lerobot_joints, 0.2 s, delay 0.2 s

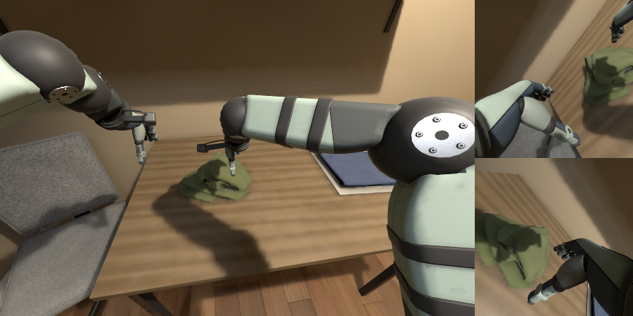R joints 139 5 57 84 60 -15 -9, 565 -27 944, 0 0 -100, 100 -1 0, 81, tips 13 -10 103, 18 89 104, 3 90 105, -11 90 102. L joints 152 30 57 91 69 -21 -31, 529 191 1035, 0 0 -100, -100 0 0, 81, tips 13 10 103, 18 -89 104, 3 -89 105, -11 -90 102. Torso joints 548. Base. Head -5 38. Camera 140 -6 1294, 78 -7 -62, -8 -100 0
{"right_j1.pos": 139.1, "right_j2.pos": 4.8, "right_j3.pos": 57.1, "right_j4.pos": 84.5, "right_j5.pos": 59.6, "right_j6.pos": -14.5, "right_j7.pos": -9.5, "right_grip.pos": 100, "right_thumb_x.pos": 12.5, "right_thumb_y.pos": -10.4, "right_thumb_z.pos": 103.3, "right_index_x.pos": 17.7, "right_index_y.pos": 89.0, "right_index_z.pos": 104.3, "right_middle_x.pos": 3.3, "right_middle_y.pos": 89.6, "right_middle_z.pos": 105.3, "right_ring_x.pos": -10.6, "right_ring_y.pos": 89.9, "right_ring_z.pos": 102.2, "left_j1.pos": 152.2, "left_j2.pos": 29.6, "left_j3.pos": 56.5, "left_j4.pos": 91.0, "left_j5.pos": 69.2, "left_j6.pos": -21.3, "left_j7.pos": -31.1, "left_grip.pos": 100, "left_thumb_x.pos": 12.6, "left_thumb_y.pos": 10.3, "left_thumb_z.pos": 103.3, "left_index_x.pos": 17.7, "left_index_y.pos": -89.0, "left_index_z.pos": 104.3, "left_middle_x.pos": 3.4, "left_middle_y.pos": -89.5, "left_middle_z.pos": 105.3, "left_ring_x.pos": -10.6, "left_ring_y.pos": -90.1, "left_ring_z.pos": 102.1, "t1.pos": 548.1, "forward.pos": 0.0, "left.pos": 0.0, "turn_left.pos": 0.0, "pan.pos": -4.9, "tilt.pos": 37.9}

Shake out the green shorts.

{"right_j1.pos": 135.0, "right_j2.pos": 0.4, "right_j3.pos": 55.7, "right_j4.pos": 79.1, "right_j5.pos": 57.9, "right_j6.pos": -13.6, "right_j7.pos": -9.4, "right_grip.pos": 100, "right_thumb_x.pos": 12.5, "right_thumb_y.pos": -10.3, "right_thumb_z.pos": 103.3, "right_index_x.pos": 17.8, "right_index_y.pos": 89.0, "right_index_z.pos": 104.3, "right_middle_x.pos": 3.3, "right_middle_y.pos": 89.6, "right_middle_z.pos": 105.3, "right_ring_x.pos": -10.6, "right_ring_y.pos": 89.9, "right_ring_z.pos": 102.2, "left_j1.pos": 152.2, "left_j2.pos": 29.6, "left_j3.pos": 56.5, "left_j4.pos": 91.0, "left_j5.pos": 69.2, "left_j6.pos": -21.3, "left_j7.pos": -31.1, "left_grip.pos": 100, "left_thumb_x.pos": 12.6, "left_thumb_y.pos": 10.3, "left_thumb_z.pos": 103.3, "left_index_x.pos": 17.7, "left_index_y.pos": -89.0, "left_index_z.pos": 104.3, "left_middle_x.pos": 3.4, "left_middle_y.pos": -89.5, "left_middle_z.pos": 105.3, "left_ring_x.pos": -10.6, "left_ring_y.pos": -90.1, "left_ring_z.pos": 102.1, "t1.pos": 548.0, "forward.pos": -0.1, "left.pos": 0.1, "turn_left.pos": 0.0, "pan.pos": -4.9, "tilt.pos": 37.9}
